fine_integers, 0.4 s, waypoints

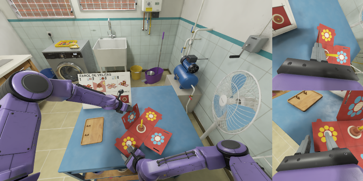R 343 83 839, 53 57 -63, 82 -54 21, 50. L 596 91 917, 41 -52 -75, -51 -81 28, 1. Base. Camera 133 8 1519, 74 7 -67, 9 -100 0
34324,8338,83863,-22607,-13661,-12137,4997,59583,9136,91681,25213,-5901,7618,57,0,0,0

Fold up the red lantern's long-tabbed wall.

34334,8260,83276,-22603,-13657,-12122,4997,59577,9125,91696,25221,-5885,7726,0,35,-1,-8
